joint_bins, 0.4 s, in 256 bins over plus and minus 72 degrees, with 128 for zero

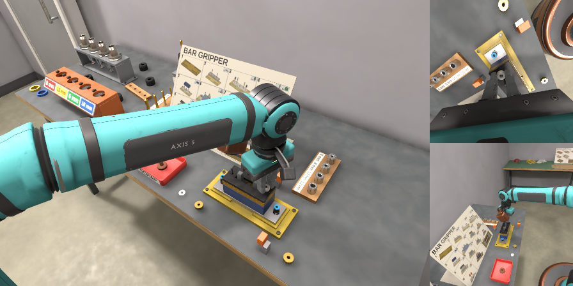R joints 39 0 103 0 77 -91, 520 -370 114, 0 0 -100, -79 61 0, 17. Camera 90 -457 666, 66 32 -68, 37 -93 -9

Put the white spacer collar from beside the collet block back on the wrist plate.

128 128 129 128 127 128 0
